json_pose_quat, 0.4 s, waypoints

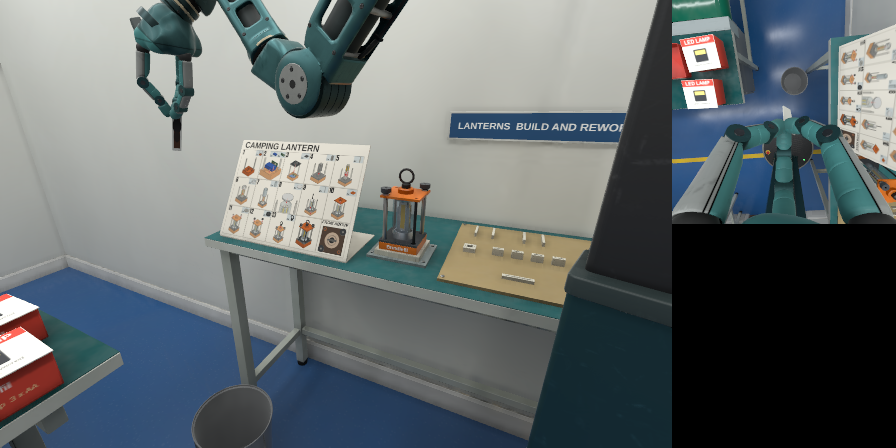R 560 148 358, 23 7 -97, -29 -95 -14, 0, tips 0 -6 151, 7 4 152, -7 4 152. Base. Camera -99 386 370, 67 -66 -35, -71 -71 -2
{"arm": {"position": [0.560, 0.148, 0.358], "rotation": [0.052, -0.981, 0.152, -0.109], "gripper": 0.000, "thumb": [0.000, -0.006, 0.151], "index": [0.007, 0.004, 0.152], "middle": [-0.007, 0.004, 0.152]}, "base": [0.000, 0.000, 0.000]}

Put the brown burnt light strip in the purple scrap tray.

{"arm": {"position": [0.560, 0.147, 0.358], "rotation": [0.053, -0.981, 0.152, -0.109], "thumb": [0.000, -0.001, 0.149], "index": [-0.003, 0.000, 0.146], "middle": [0.004, -0.001, 0.146]}, "base": [0.100, -0.012, -0.247]}
